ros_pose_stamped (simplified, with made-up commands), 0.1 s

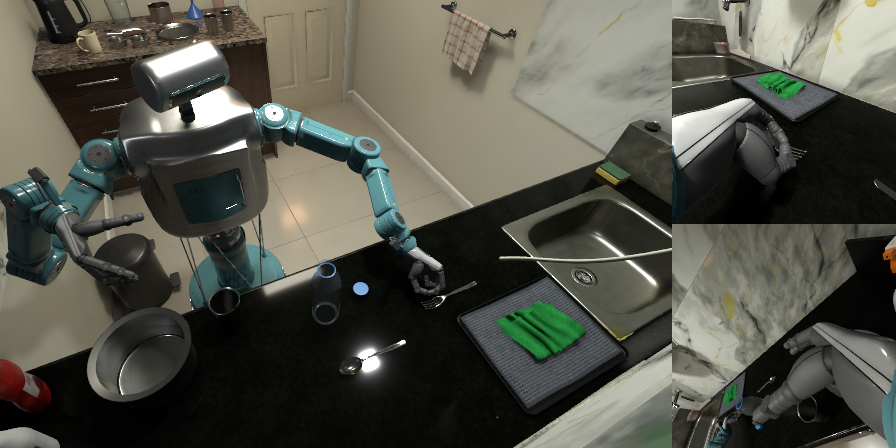R 528 -177 339, 29 94 -15, 88 -33 -34, 96, tips 15 -12 123, 21 106 124, 4 106 125. L 727 441 31, 65 -31 -69, -44 -90 -1, 0, tips 17 -39 106, 19 -51 107, 7 -44 68. Camera 1071 -32 877, -60 31 -74, 43 90 3
right_pose: {position: {x: 0.5277, y: -0.1773, z: 0.3394}, orientation: {x: -0.680, y: -0.337, z: -0.449, w: 0.472}}
right_gripper: {position: 0.0960}
right_thumb: {thumb_x: 0.0150, thumb_y: -0.0120, thumb_z: 0.1231}
right_index: {index_x: 0.0212, index_y: 0.1056, index_z: 0.1243}
right_middle: {middle_x: 0.0040, middle_y: 0.1063, middle_z: 0.1253}
left_pose: {position: {x: 0.7265, y: 0.4406, z: 0.0310}, orientation: {x: 0.895, y: -0.209, z: 0.385, w: 0.084}}
left_gripper: {position: 0.0000}
left_thumb: {thumb_x: 0.0173, thumb_y: -0.0392, thumb_z: 0.1060}
left_index: {index_x: 0.0193, index_y: -0.0510, index_z: 0.1073}
left_middle: {middle_x: 0.0066, middle_y: -0.0436, middle_z: 0.0679}

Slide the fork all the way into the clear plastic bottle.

right_pose: {position: {x: 0.5277, y: -0.1772, z: 0.3392}, orientation: {x: -0.680, y: -0.337, z: -0.449, w: 0.472}}
left_pose: {position: {x: 0.7384, y: 0.4515, z: 0.0264}, orientation: {x: 0.880, y: -0.289, z: 0.358, w: 0.119}}
left_thumb: {thumb_x: 0.0175, thumb_y: -0.0406, thumb_z: 0.1053}
left_index: {index_x: 0.0194, index_y: -0.0499, index_z: 0.1067}
left_middle: {middle_x: 0.0066, middle_y: -0.0437, middle_z: 0.0684}
